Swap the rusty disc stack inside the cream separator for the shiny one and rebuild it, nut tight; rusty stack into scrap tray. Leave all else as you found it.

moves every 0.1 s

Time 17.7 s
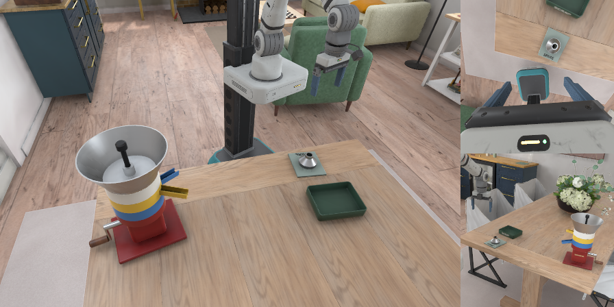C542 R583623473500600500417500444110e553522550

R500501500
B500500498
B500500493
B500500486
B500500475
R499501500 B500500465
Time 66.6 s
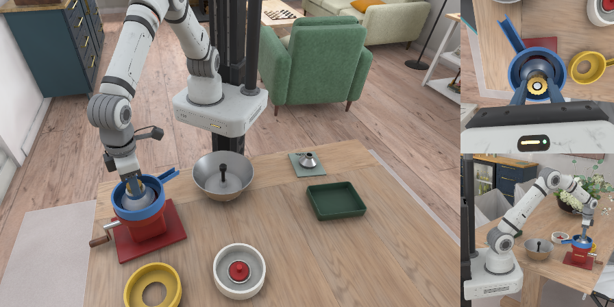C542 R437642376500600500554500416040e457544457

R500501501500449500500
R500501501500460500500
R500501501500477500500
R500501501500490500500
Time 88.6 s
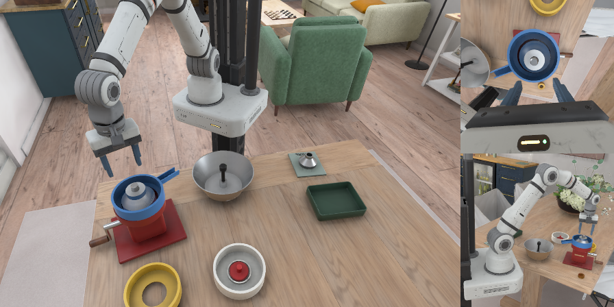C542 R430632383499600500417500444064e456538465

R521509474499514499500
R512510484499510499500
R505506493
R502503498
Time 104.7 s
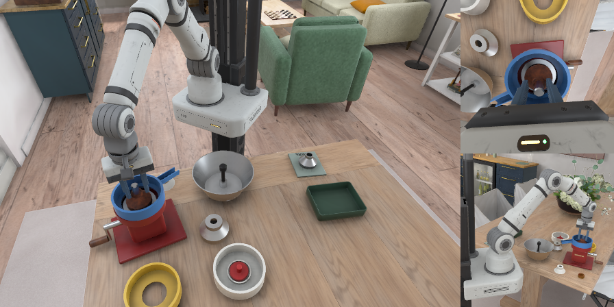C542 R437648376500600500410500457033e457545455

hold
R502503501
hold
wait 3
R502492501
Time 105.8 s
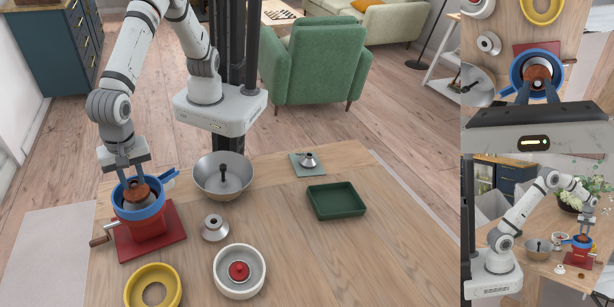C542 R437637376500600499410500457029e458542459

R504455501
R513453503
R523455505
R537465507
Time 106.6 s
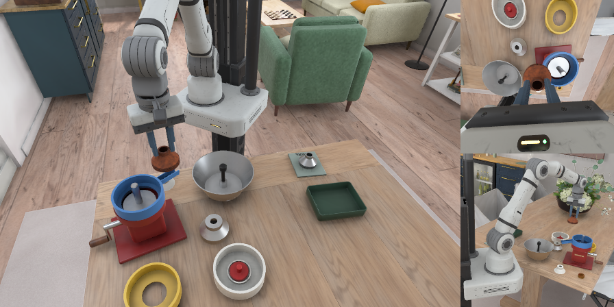C542 R462614380500600499410500457029e469533470

R555513510
R554516510
R554518510
R554520510
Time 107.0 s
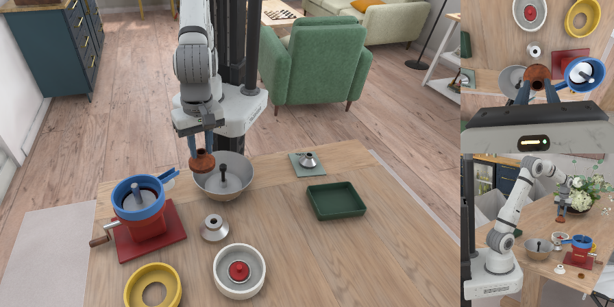C542 R482619384500600499410500457029e477532472

R553521510
R552522509
R552522509
R552523510
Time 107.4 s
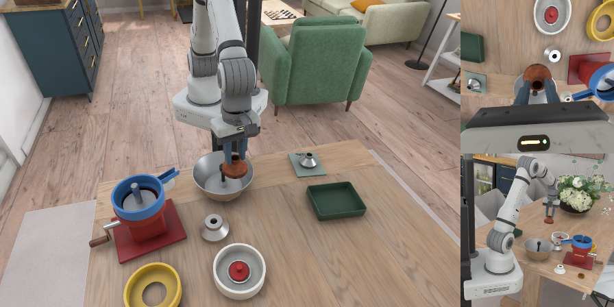C542 R503628387500600499410500457029e485533471

R552524510
R551524510
R552523509
R552524509
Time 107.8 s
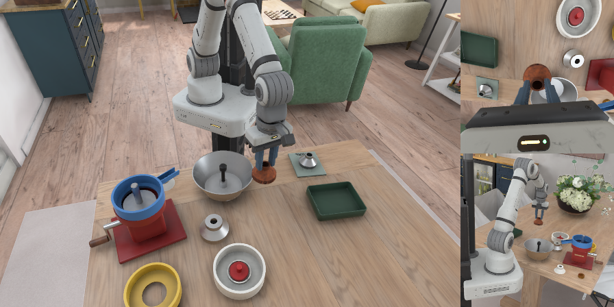C542 R527638392500600500410500457029e495537468

R552524509
R551524509
R551524509500500500500
R551525510
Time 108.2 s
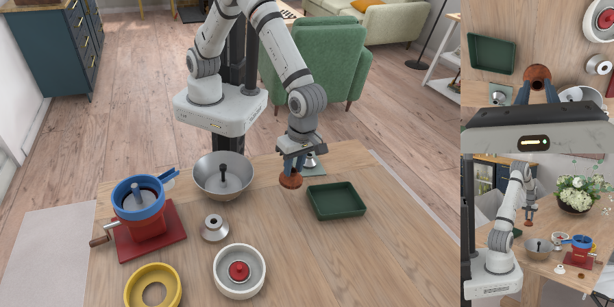C542 R547647395500600500410500457029e507543465

R551525510
R551525509
R551525509
R550526509
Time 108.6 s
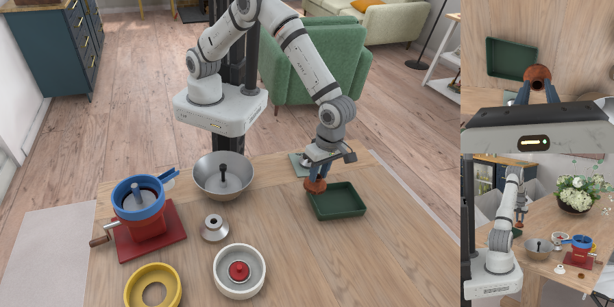C542 R568657399500600500410500457029e519552462

R547526509
R538523507
R528518505
R514510503
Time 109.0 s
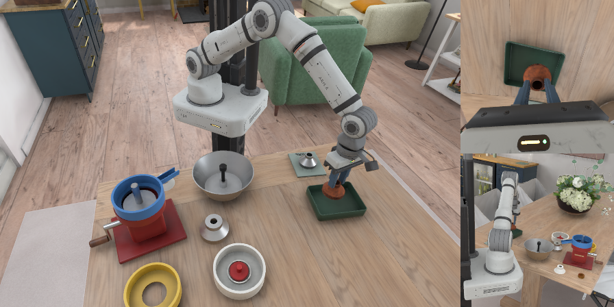C542 R584667402500600500410500457029e529562461

R505504501
hold
hold
hold
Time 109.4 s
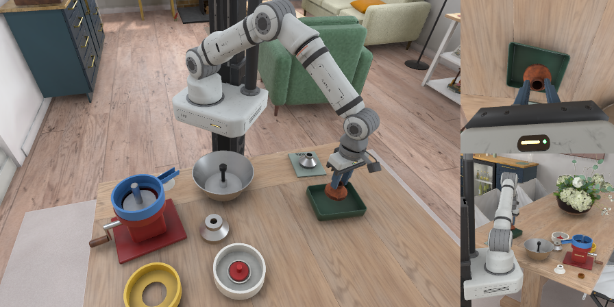C542 R585668402500600500410500457029e530563461

R499507500
R498515500
R498525500
R499529500
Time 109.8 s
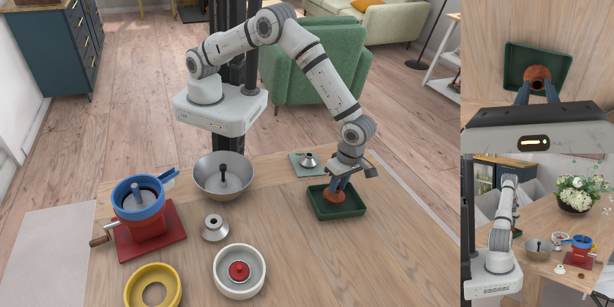C542 R585674402500600500410500457029e531565460

R500525500
R500518500
R500508500
hold
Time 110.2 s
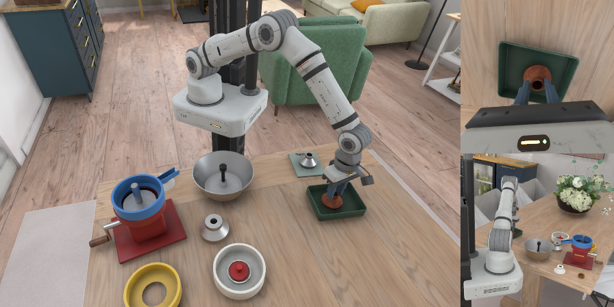C542 R585680402500600500410500457029e533569458

hold
R500502500501500500510
R500502500501500500507
hold
hold
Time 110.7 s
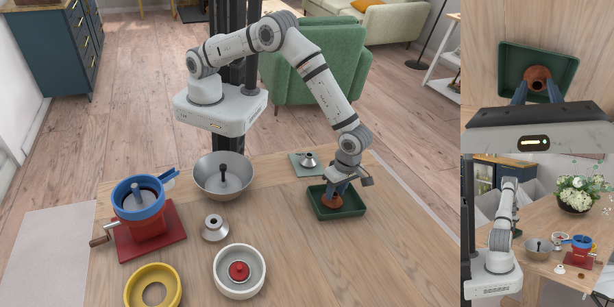C542 R585680402500600501410500457039e533570458

R500499501
R500493501
R499487505
R495486517
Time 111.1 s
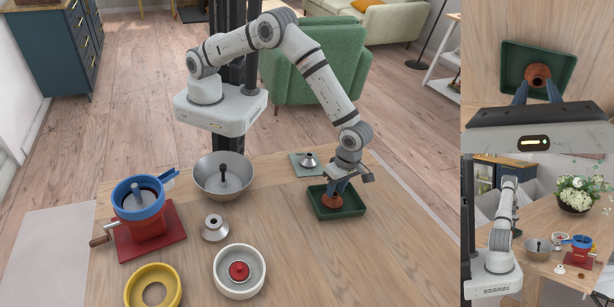C542 R585677403500600501410500457036e532568459

R492490531500500500505
R489494544
R488497552
R486498555
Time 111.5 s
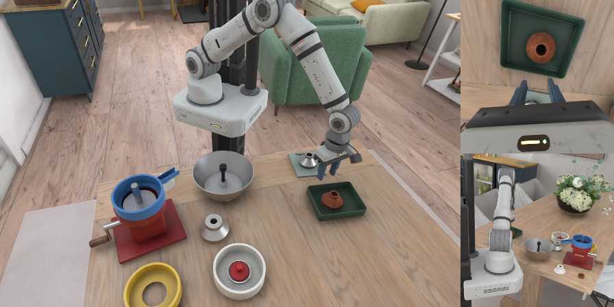C542 R580674421500600500410501457041e530556467

R486499555
R486499554
R487500553
R489500544
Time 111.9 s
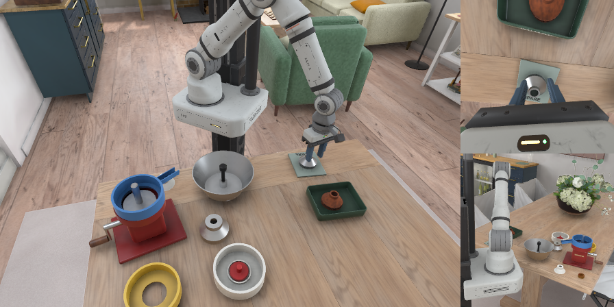C542 R575674442500600500410500457041e527546478

R492501532
R495501516
hold
hold
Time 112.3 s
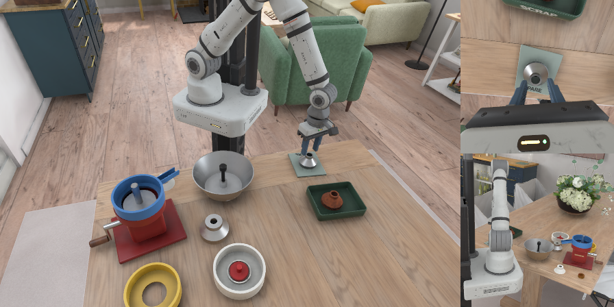C542 R573673449500600500410501457041e526543483

hold
R503508500499500501500
R504514500
R504517500
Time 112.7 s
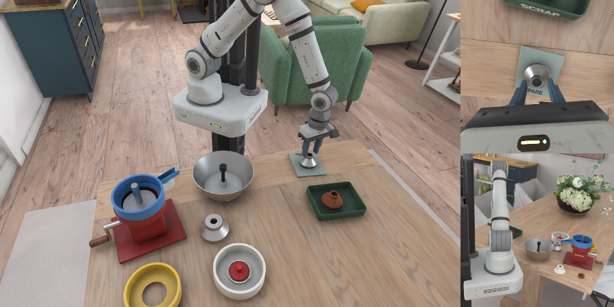C542 R574676449499600500410499457041e528545482

R501514500500500500460
R500509500
R500506500
hold
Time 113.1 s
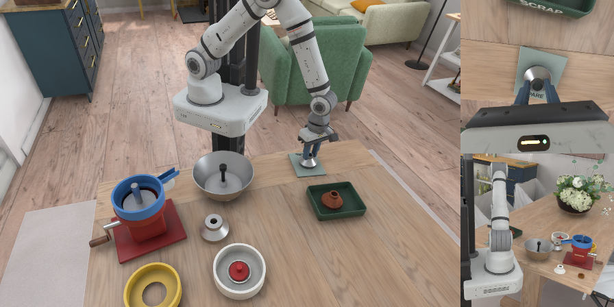C542 R575680448499600500410499457029e530547481

hold
hold
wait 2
R499490500
R497478499
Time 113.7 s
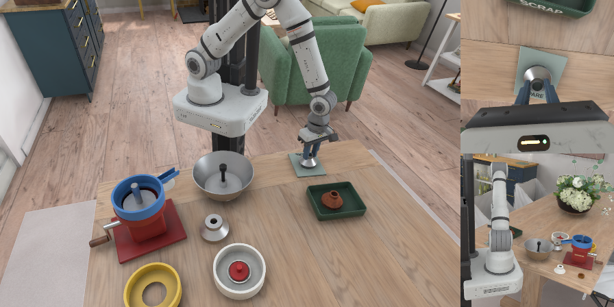C542 R575680448500600500410500457027e529547481

R490464494
R479458489
R468458482
R461464480
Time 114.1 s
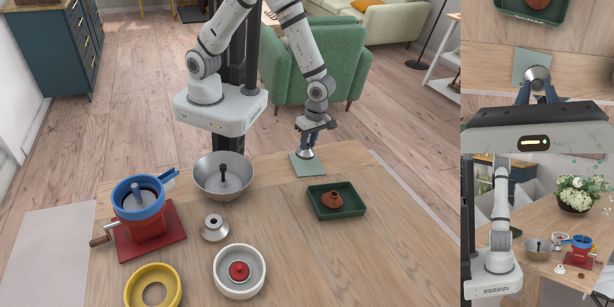C542 R567663445500600500410500457027e518537485

R457470477
R455474476
R453477475
R452480475
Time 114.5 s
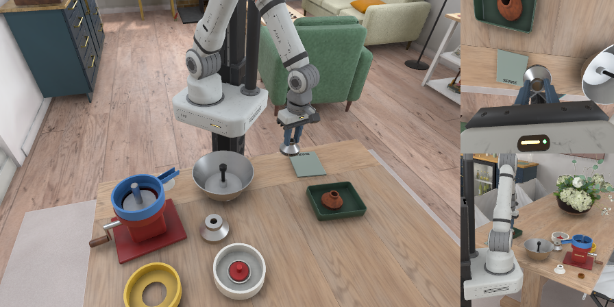C542 R549652435500600500410500457027e504531486

R452482474
R452483474
R451484474
R451484474
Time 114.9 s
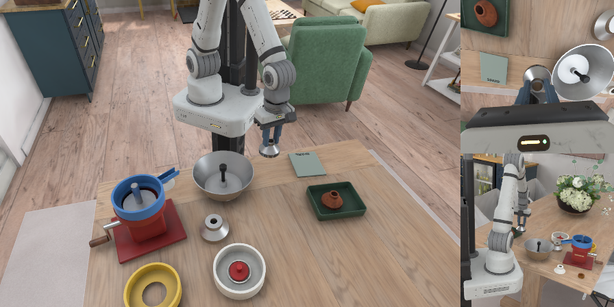C542 R532645426500600500410500457027e494527487

R451485473500499500500
R451486473
R450488473
R450488473
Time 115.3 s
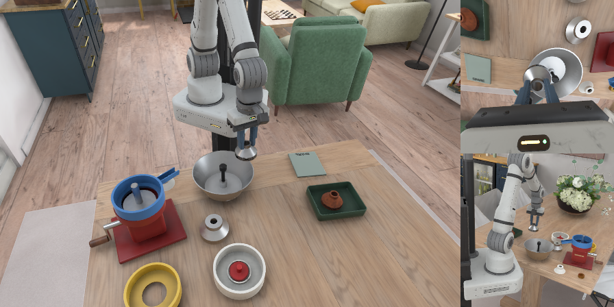C542 R510639414500600500410500456027e485526486

R450488473
R450488473
R450489473
R450489473
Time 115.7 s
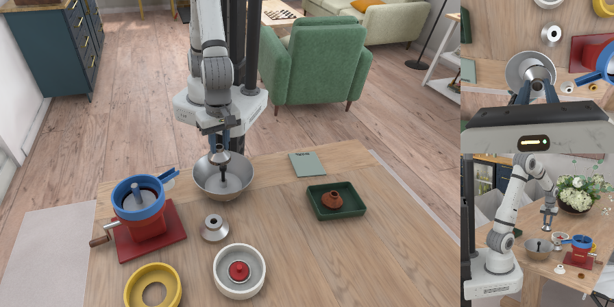C542 R490633404500600500410500456027e479527482

R450489472
R450490473
R450491473
R450491473
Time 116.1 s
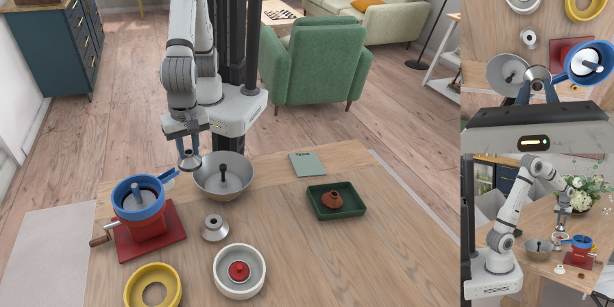C542 R472630394500600500410500456027e472530476

R450491473
R450492473
R450495473
R452498474
